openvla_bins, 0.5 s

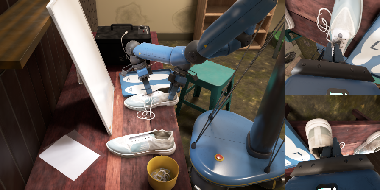R 141 8 1276, -34 89 29, 34 40 -85, 9. L 33 -22 1255, 34 88 32, -10 -30 95, 10. Base. Camera 825, 1 -80 -60

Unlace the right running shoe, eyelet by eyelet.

128 128 128 128 128 128 0 131 120 124 135 121 138 27 128 128 128
